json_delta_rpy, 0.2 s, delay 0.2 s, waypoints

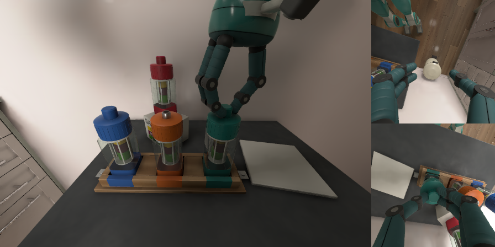R 347 -173 180, 0 6 -100, 10 99 6, 15, tips 0 -17 145, 12 14 146, -12 14 146. L 376 261 230, -7 4 -100, 15 99 3, 65, tips 0 41 145, 12 -40 147, -12 -40 147. Base. Head -22 30. Camera 192 -35 258, 80 -33 -50, -38 -92 0

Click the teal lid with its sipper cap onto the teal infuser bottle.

{"right": {"position": {"x": 2.6, "y": 0.0, "z": -1.5}, "rotation": {"roll": 2.6, "pitch": 1.1, "yaw": -1.5}, "grip": 0.00, "thumb": {"thumb_x": 0.0, "thumb_y": 8.4, "thumb_z": -2.9}, "index": {"index_x": 0.0, "index_y": -6.7, "index_z": -2.7}, "middle": {"middle_x": 0.0, "middle_y": -6.0, "middle_z": -2.0}}, "left": {"position": {"x": -0.4, "y": 0.3, "z": -0.4}, "rotation": {"roll": 0.1, "pitch": 0.0, "yaw": -0.2}, "grip": 0.52, "thumb": {"thumb_x": 0.0, "thumb_y": 0.8, "thumb_z": 0.0}, "index": {"index_x": 0.0, "index_y": -0.4, "index_z": 0.0}, "middle": {"middle_x": 0.0, "middle_y": -0.3, "middle_z": 0.0}}, "base": {"forward": 0.0, "left": -0.1, "turn_left": 0.0}, "head": {"pan": 0.1, "tilt": 0.0}}
